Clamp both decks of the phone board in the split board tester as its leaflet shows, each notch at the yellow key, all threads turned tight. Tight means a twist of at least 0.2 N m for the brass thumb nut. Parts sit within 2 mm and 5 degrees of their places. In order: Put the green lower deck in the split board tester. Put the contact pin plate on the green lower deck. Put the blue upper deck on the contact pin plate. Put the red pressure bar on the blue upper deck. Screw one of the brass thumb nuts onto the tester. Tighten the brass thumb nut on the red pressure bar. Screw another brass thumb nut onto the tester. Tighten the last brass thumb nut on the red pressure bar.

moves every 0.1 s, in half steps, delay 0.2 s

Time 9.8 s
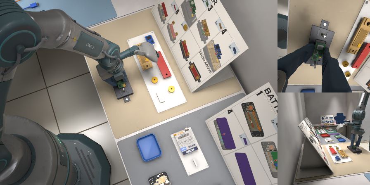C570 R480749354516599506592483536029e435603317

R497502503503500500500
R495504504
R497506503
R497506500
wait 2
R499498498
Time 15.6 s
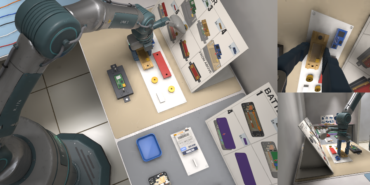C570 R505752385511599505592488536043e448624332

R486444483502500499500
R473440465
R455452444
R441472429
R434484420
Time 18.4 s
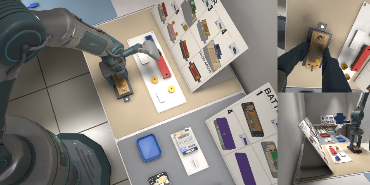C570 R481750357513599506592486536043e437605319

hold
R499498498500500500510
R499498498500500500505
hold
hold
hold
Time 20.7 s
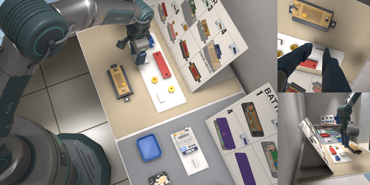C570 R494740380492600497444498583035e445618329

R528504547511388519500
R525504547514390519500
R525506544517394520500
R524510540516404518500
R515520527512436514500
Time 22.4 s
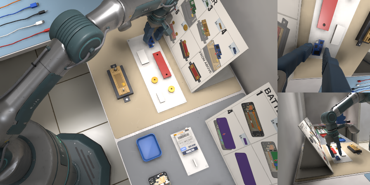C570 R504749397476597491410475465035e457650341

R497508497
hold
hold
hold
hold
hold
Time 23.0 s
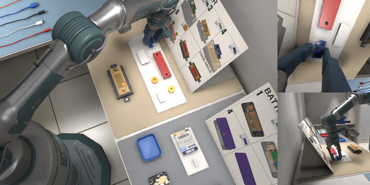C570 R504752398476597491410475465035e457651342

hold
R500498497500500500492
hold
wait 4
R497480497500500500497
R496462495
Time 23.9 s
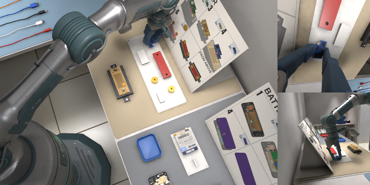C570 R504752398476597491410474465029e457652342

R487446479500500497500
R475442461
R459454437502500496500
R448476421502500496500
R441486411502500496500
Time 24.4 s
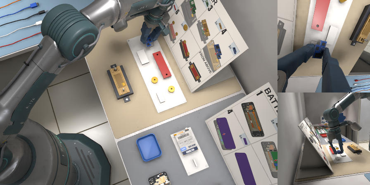C570 R499742391478597491409477465029e453635336

R441488411502500496500
R443488412502500496500
R441488413502500496500
R441488413502498496500
R443492415500498497500
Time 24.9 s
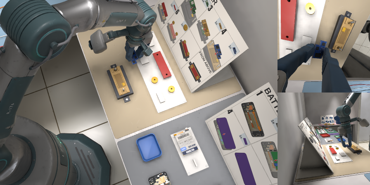C570 R484739368483598494408482464029e443612324

R451508428500500497500
R463526445
R480536467
R491532487
R499518498
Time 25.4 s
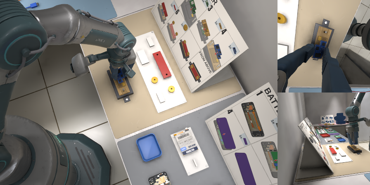C570 R473744352486599495408485464029e439604317

hold
hold
hold
hold
hold
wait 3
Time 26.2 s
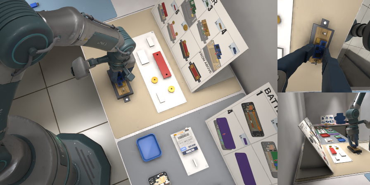C570 R473746352485599495408484464029e440606318

R497502497500500497500
R495506497
R495508497
R497506497
R500504497
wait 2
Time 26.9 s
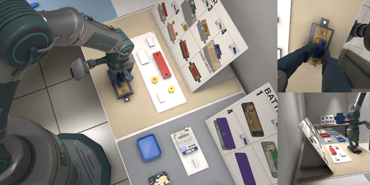C570 R472748352487599494408485464029e440607319

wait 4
R499496498500500500503
hold
R499498498
hold
hold
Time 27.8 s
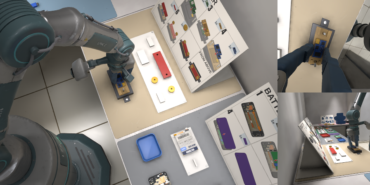C570 R472748352486599494408485464032e440607319

hold
R499482498
R502466499502500499508
R517452504
R537450513
R563468525
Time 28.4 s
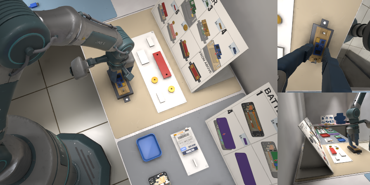C570 R473743353487599495408486464039e438604317

R581494533
R592508537
R594508538500502500500
R592506537
R588508535
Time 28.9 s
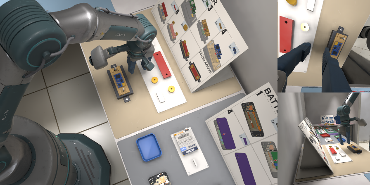C570 R494740361486599495408485464040e448613320

R581514533
R569518528
R543522516
R518522506
R503514500
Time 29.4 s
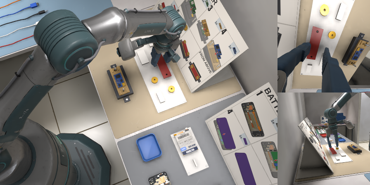C570 R514744369486599494408485465040e458628325

hold
R499498498
hold
hold
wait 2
R499510498498498501500
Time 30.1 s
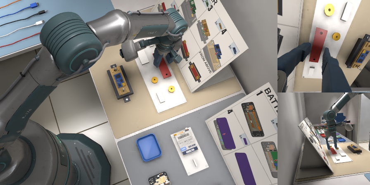C570 R514746369487599495408486464040e459630325

R500522500
R498528501
R500520500
R499510498
hold
hold
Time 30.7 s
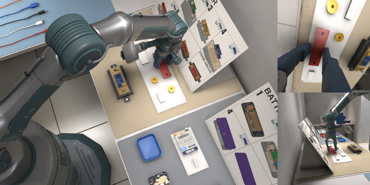C570 R515752370486599494408485464040e461634327

R497498497500500500490
hold
hold
hold
hold
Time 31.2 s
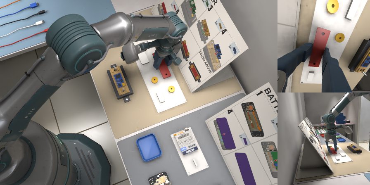C570 R514752369486599494408485464033e461634327

R499496498500500500494
hold
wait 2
R499482498
R497466497
R482448492
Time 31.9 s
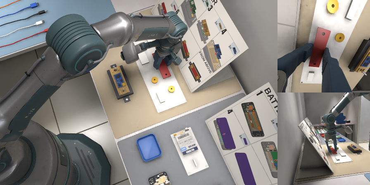C570 R514752369486599494408485464033e460633326

R463440484
R437452473
R418474463
R408488458
R407488459
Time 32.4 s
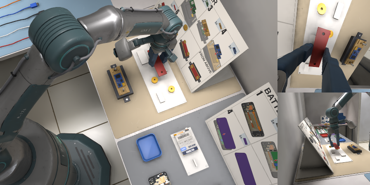C570 R505741366487599494408485464033e452618322

R407486459500500503500
R407486459
R415488462
R427494468
R452506478
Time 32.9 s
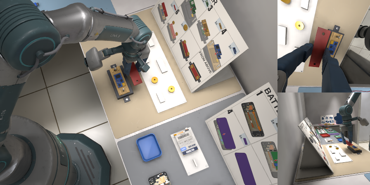C570 R481739356486599494408485464033e439604316

R477516488
R492514497
R497504497
hold
hold
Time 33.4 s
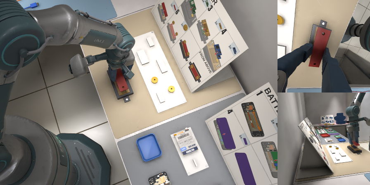C570 R472741352485599494408484464033e437603316

hold
hold
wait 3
R499502498502500499500
R499510498
R499516498503500500500
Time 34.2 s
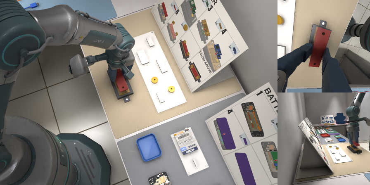C570 R472741352486599494408485464033e437603316

R500518497
R500520497
R499520498
R499512498
hold
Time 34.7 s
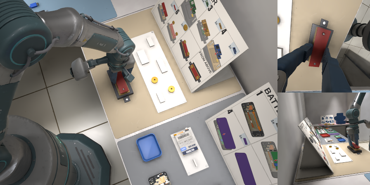C570 R472747352485599495408485463033e440606318

hold
hold
R499498498500500500510
R499498498500500500505
hold
hold
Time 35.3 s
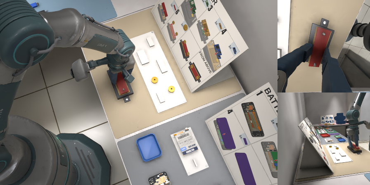C570 R472748352485599495408485463039e440606318

hold
hold
R500480497
R506460498500498500494
R530452498502488499500
R557460499503476497500
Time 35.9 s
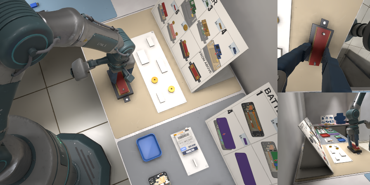C570 R473744352486599495408485463035e439604317

R580480497502468496500
R591498495502464496500
R595506497502462496500
R594508496502462496500
R588518495502464496500
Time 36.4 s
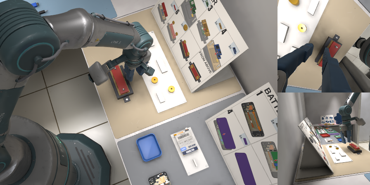C570 R493740351489599494422488438032e446608315

R578528496500470497500
R548534498500480497500
R520532499
R502518499
R499506498500500497500
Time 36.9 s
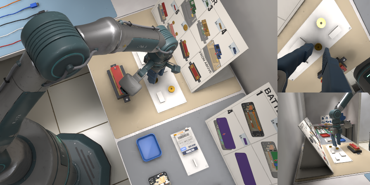C570 R509747351492599492438489422032e455619317

hold
hold
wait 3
R497506500500496500500
R497514500499494498500
R497520500
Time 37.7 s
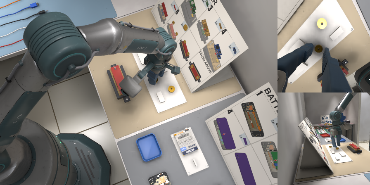C570 R509748351493599492438490422032e456619317

R499518498500498500500
R499516498
R499514498
hold
R499500498
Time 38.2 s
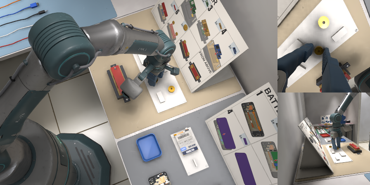C570 R509753351494599491440489420032e457622319

hold
R499498498500500500487
hold
hold
hold
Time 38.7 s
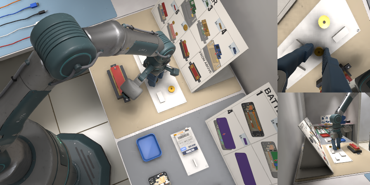C570 R509754351494599491440489420026e457622319

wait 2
R499478498500500500490
R499458498500504500500
R493438501499526496500
R486434502496554493500
R478452505495582491500
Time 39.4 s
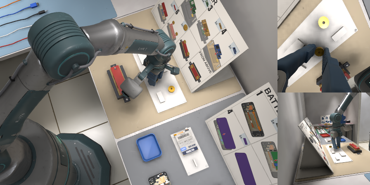C570 R509749351494599491438489422026e455618317

R471478506495600488500
R470494508495610488500
R471494506497612487500
R471494506497612487500
R470494508498610489500
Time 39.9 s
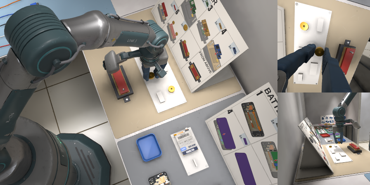C570 R503741353497600491400496495026e448612317

R471494506500610487500
R471494506500612487500
R471494506500612487500
R471494506500612487500
R471494506501612486500
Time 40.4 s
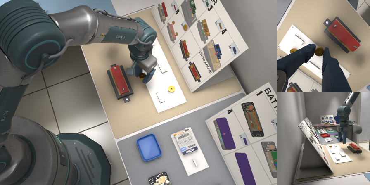C570 R496740355499600492443506582026e443608318

R471492506501612486500
R471492506504612486500
R471494506504612486500
R470496505502612487500
R471494506502612487500
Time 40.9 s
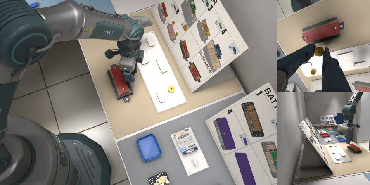C570 R488739357503600493542505591026e438605318

R471494506505612488500
R471492506505612488500
R471494506505612488500
R471494506506610489500
R474494504508598493500
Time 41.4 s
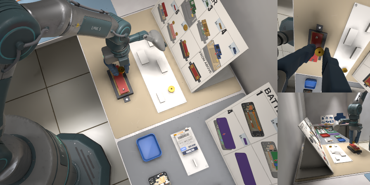C570 R481738360506600493599495511026e433602319

R484494500506560498500
R496496498503522500500
hold
R500498497500502500500
hold
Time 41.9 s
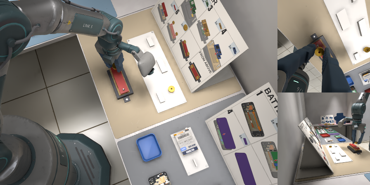C570 R477738361506600494589492455026e431601319

hold
R499496498500480500500
R499496498498456501500
R499496498497430505500
R499498498495410507500
